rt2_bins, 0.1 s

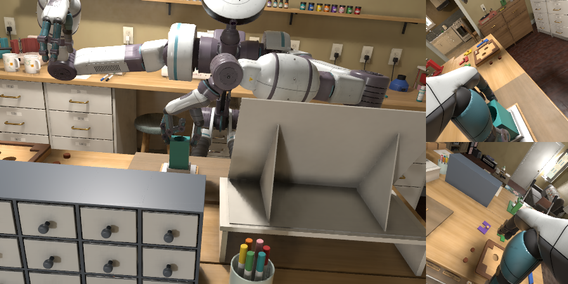R 478 -532 327, 0 0 -100, 100 0 0, 119, tips 21 -13 152, 30 130 154, 6 130 155. L 625 -130 124, 0 0 -100, -2 100 0, 38, tips 22 -17 153, 22 -97 155, 9 -55 80. Base. Camera 1611 -32 554, -92 0 -40, -3 100 8

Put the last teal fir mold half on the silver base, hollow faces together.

0 128 128 128 128 128 128 0 128 128 128 128 128 128 128 128 128 128 128 128 128 128 128 152 128 127 128 128 128 128 128 129 130 128 128 128
